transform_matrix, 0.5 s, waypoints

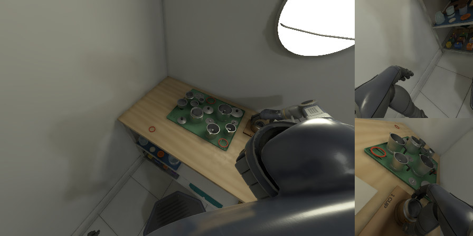R 283 -662 851, 0 0 -100, 85 53 0, 63, tips 15 8 124, 24 87 126, 6 86 126, -10 42 57, -22 41 52. L 140 362 633, 0 0 -100, -100 -10 0, 96, tips 15 12 123, 21 -106 124, 4 -106 125, -13 -107 122, -28 -104 102. Base. Camera 98 -32 1492, 55 -25 -80, -41 -91 0
right matrix: -0.533 0.846 -0.003 0.283 0.846 0.533 -0.001 -0.662 0.001 -0.003 -1.000 0.851; gripper: 0.063; thumb: 0.015 0.008 0.124; index: 0.024 0.087 0.126; middle: 0.006 0.086 0.126; ring: -0.010 0.042 0.057; little: -0.022 0.041 0.052
left matrix: 0.098 -0.995 0.003 0.140 -0.995 -0.098 -0.003 0.362 0.003 -0.003 -1.000 0.633; gripper: 0.096; thumb: 0.015 0.012 0.123; index: 0.021 -0.106 0.124; middle: 0.004 -0.106 0.125; ring: -0.013 -0.107 0.122; little: -0.028 -0.104 0.102
base: 0.000 0.000 0.000

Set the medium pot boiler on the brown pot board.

right matrix: -0.526 0.850 0.001 0.283 0.850 0.526 0.004 -0.662 0.003 0.003 -1.000 0.852; gripper: 0.071; thumb: 0.015 0.003 0.124; index: 0.024 0.090 0.126; middle: 0.006 0.089 0.126; ring: -0.010 0.040 0.065; little: -0.021 0.040 0.058
left matrix: 0.084 -0.996 0.001 0.140 -0.996 -0.084 -0.002 0.363 0.002 -0.001 -1.000 0.633
